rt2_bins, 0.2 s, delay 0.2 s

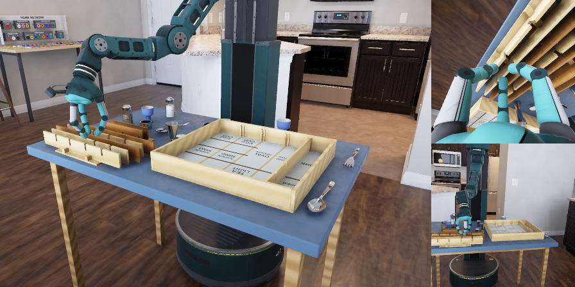R 627 -86 91, -2 -1 -100, -98 -21 2, 22, tips 0 -19 153, 17 10 152, -17 10 153. Base. Camera 1150 767 415, -75 -56 -36, -60 80 1

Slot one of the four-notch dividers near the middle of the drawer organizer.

0 129 119 125 128 127 122 217 128 128 128 128 128 128 128 128 128 128 128 128
